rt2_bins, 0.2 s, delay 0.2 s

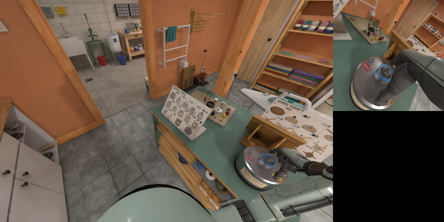R 233 -620 201, 9 3 -100, 83 -56 5, 82, tips 20 -12 148, 20 125 148, 8 52 89, -13 48 80. Base. Head -12 44. Camera 110 -17 819, 70 -14 -69, -20 -98 0

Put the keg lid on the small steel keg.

0 146 147 134 128 128 128 109 128 134 128 128 122 128 128 128 128 128 128 128 128 128 128 128 128
